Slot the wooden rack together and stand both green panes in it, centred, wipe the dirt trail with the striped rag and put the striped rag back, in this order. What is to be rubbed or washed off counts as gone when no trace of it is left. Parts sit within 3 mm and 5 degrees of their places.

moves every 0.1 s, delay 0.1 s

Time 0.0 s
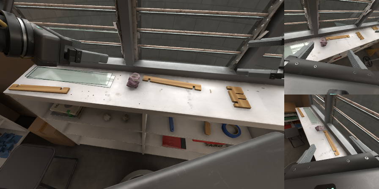C551 R583557335434543562552467579110e653539234 L466545326553556563577498437110e369515277

hold
R500498500 L500498500
R500492500e500492500 L500492500e500492500
R500484500e500483500 L500484500e500483500
R500476500e500477500 L500476500e500477500
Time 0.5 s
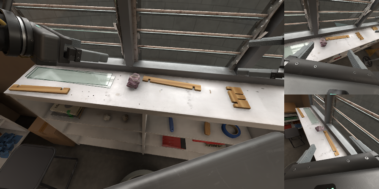C551 R583556335434543562552467579110e653540233 L466545326553556563577498437110e369516277

R500472499e500476501 L499472499e500475499
R499473499e500477501 L499473499e500475499
R499475500e500476500 L500475500e500476499
R500478500e500478500 L500479500e500479500
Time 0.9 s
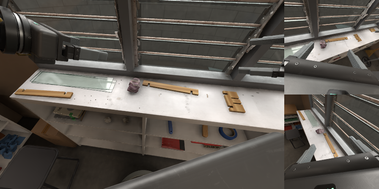C551 R583555335434543562552467579110e653540234 L466543326553556563577498437110e370515277

R500480500e500480500 L500480500e500480500
R500480500e500480500 L500480500e500480500
R500480500e500480500 L500480500e500480500
R500482500e500481500 L500483500e500482501
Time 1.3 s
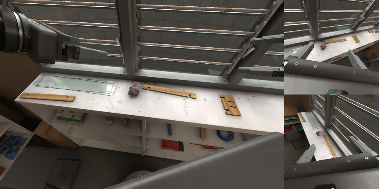C551 R583555335434543562552467579110e653539234 L466543326553556563577498437110e370515276

R500487500e500483499 L500488500e499484502
Le499492502
hold
hold
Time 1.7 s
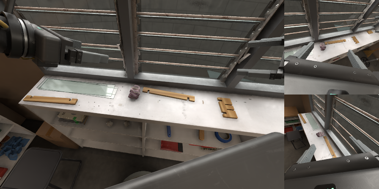C551 R583557335434543562552467579110e653539234 L466546326553556563577498437110e369515277

hold
hold
R505509500498504500500
R511520501496509501497
R519534501492515502500
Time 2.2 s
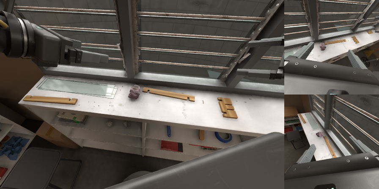C551 R584558335435544563553467578110e653539233 L466545326553556563577498437110e369515277

R526545501489519503495
R531554502487521504500
R533556502487521504500 L500499500
R533556502487522504500
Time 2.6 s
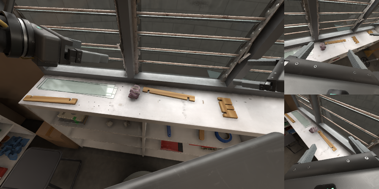C551 R594576336450550570573481566105e652539229 L466545326553556563577498437110e370515277

R531553501488522503496
R525544500490519502500e502506506
R519534500492515501500e502505509
R515527499494513500500e502503508
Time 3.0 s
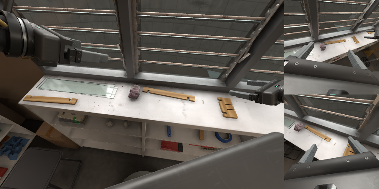C551 R606597337468560573590494544101e652541229 L466545326553556563577498437110e369515277

R515526499494513500497e502502510
R519534499492517500500e504503514
R524545499490522500500e505505524
R529554498489525500500e506509531
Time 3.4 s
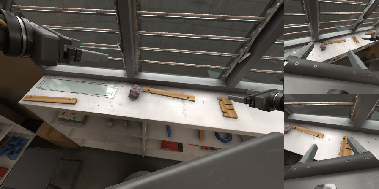C551 R614609337483567572597498525098e654543234 L466545326553556563577498437110e370515277

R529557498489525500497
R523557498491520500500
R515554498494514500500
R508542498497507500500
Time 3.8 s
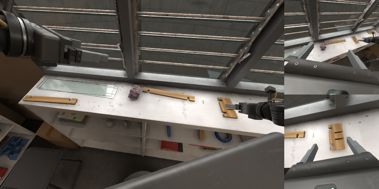C551 R624633336505577564600500492095e656547247 L466545326553556563577498437110e369515277

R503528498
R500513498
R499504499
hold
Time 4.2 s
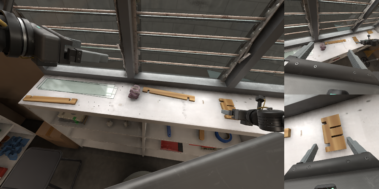C551 R627646335509579561599500485095e656550255 L466545326553556563577498437110e369515277

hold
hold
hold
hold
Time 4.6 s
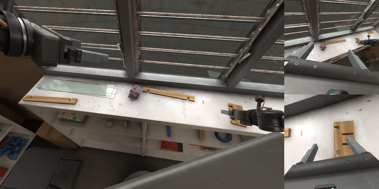C551 R627646335509579561599500486095e656550256 L466545326553556563577498437110e369515277

R504494494500503500500e501500490
R508488487500505500500e500497478
R514481480500507500500
R517478475500509500500
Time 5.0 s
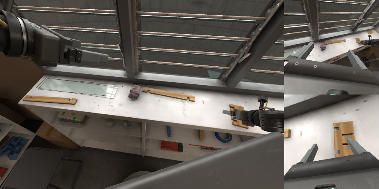C551 R628644333511579561598500482095e656550251 L466545326553556563577498437110e369515277

R516483476500509500500
R512492482500507500500
R508508489
R505520495499502500500
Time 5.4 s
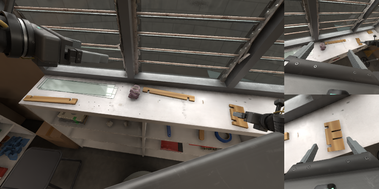C551 R634637324518579559596500471095e655545240 L466545326553556563577498437110e370515278

R502524499e502515507
R501520500
R499511499
hold
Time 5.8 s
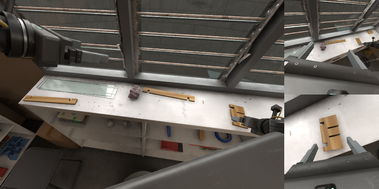C551 R635646322519579558595500469095e655550241 L466545326553556563577498437110e369515277

hold
hold
hold
R501506502501500500500
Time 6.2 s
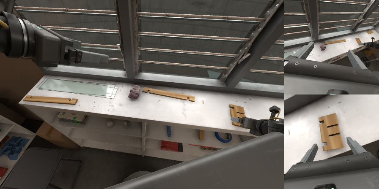C551 R635647322519579558595500469095e655550242 L466545326553556563577498437110e370515277

R501512504
R501514504
R501512504500500499460
R500507502500501499460
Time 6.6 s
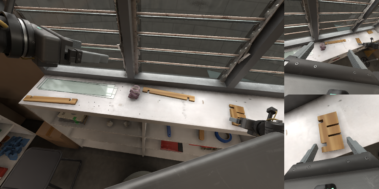C551 R636651323519579559595500469095e656553245 L466545326553556563577498437110e369515277

R500503501500501500460
R500500499500500500460
R500499499500500500460
R500500500500500500490
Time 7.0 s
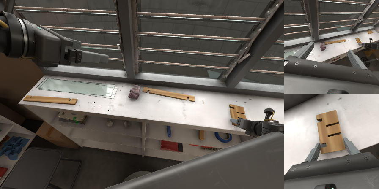C551 R636653324520579559595500468074e656554247 L466545326553556563577498437110e370515277

R500500500500500500490
R500500500500500500490
hold
hold
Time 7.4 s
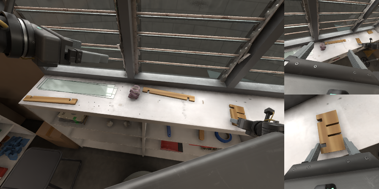C551 R636653324520579559595500468074e656554247 L466545326553556563577498437110e369515277

R500498500
R500490500
R499481500
R496473501500498500500
R490471502500495500500e497488485 L499500499
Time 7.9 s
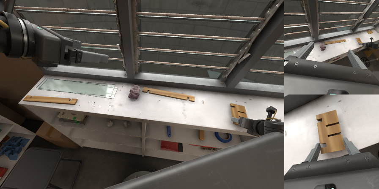C551 R636649324520579559595500468074e655552244 L466545326553556563577498437110e369515277

R480479505500489500500e499495492
R469489509501483500500e500500501
R458497512500477500500e501503512
R451499514500473500500
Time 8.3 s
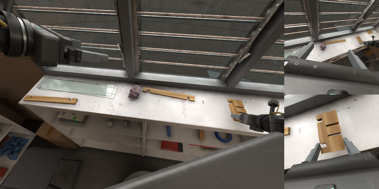C551 R628640326511579561599500483074e655548242 L466545326553556563577498437110e370515277

R448500515500471500500
R447499514500470501500
R446499512500470501500
R447499511500470500500
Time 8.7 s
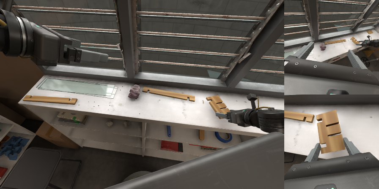C551 R607639332486579560597500523074e656550252 L466545326553556563577498437110e369515277

R447500511500471500500
R447500512500471500500
R448500511500471500500
R449499510500470500500
